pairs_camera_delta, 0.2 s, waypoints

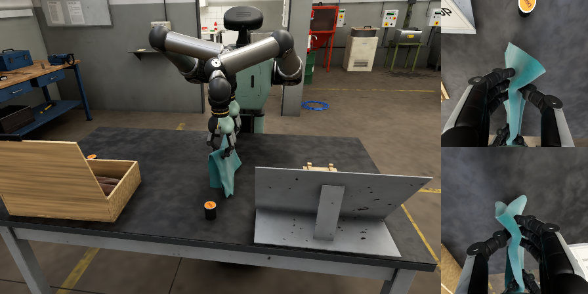R 36 -54 1156, 6 89 46, 98 5 -21, 8, tips 0 -12 143, 23 7 145, 0 14 146, -23 9 145. L 7 19 1024, 5 88 47, -98 -5 20, 8, tips 0 12 143, 23 -8 145, 0 -14 146, -23 -9 145. Base. Camera 666, -3 -89 -46

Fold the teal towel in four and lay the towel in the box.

R: position x=+0 y=-13 z=-7 rotation rx=+0.1 ry=+0.0 rz=+0.1 grip=-8 thumb thumb_x=+0 thumb_y=+13 thumb_z=-6 index index_x=+0 index_y=-4 index_z=-2 middle middle_x=+0 middle_y=-9 middle_z=-3 ring ring_x=+0 ring_y=-6 ring_z=-2 | L: position x=-1 y=-13 z=-7 grip=-8 thumb thumb_x=+0 thumb_y=-12 thumb_z=-5 index index_x=+0 index_y=+4 index_z=-1 middle middle_x=+0 middle_y=+9 middle_z=-3 ring ring_x=+0 ring_y=+5 ring_z=-2 | base forward=+1 left=+0 turn_left=+0.0
